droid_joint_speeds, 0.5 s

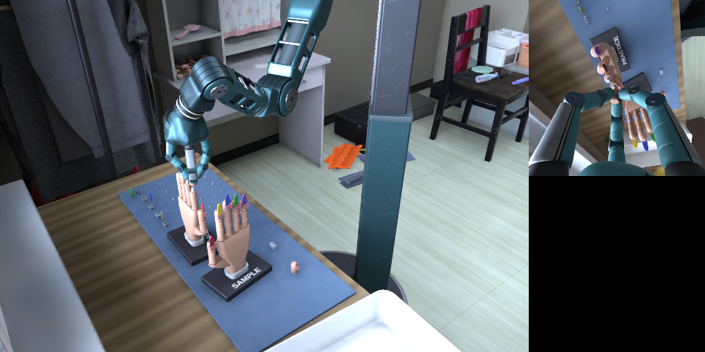R joints -69 38 88 -41 -108 -124, 316 433 233, 0 0 -100, -99 11 0, 9, tips 0 -13 152, 10 6 151, -12 7 152. Torso joints 755. Base. Camera -41 1267 783, 19 -82 -53, -98 -20 -4

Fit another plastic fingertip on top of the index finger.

[0.01, 0.02, -0.05, -0.01, 0.00, 0.05, 0.93, 0.000, 0.000, 0.000, 0.000, 0.000, 0.000, 0.000, 0.000, 0.000, 0.000, 0.000, 0.000, 0.000]
